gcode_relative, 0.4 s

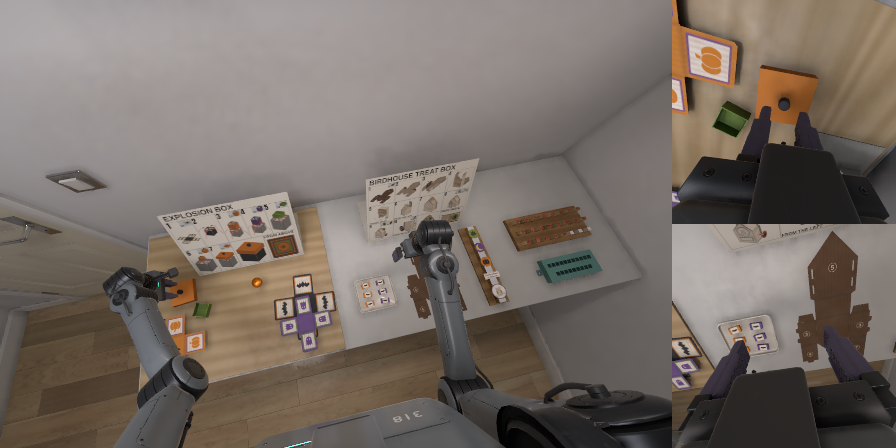R 359 -293 202, 0 0 -100, 0 -100 0, 94. L 424 544 95, 0 0 -100, 100 10 0, 32. Base. Camera 215 -11 989, 35 -7 -93, -20 -98 0

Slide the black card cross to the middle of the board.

T2 G91 G1 X0.1 Y-0.1 Z16.0
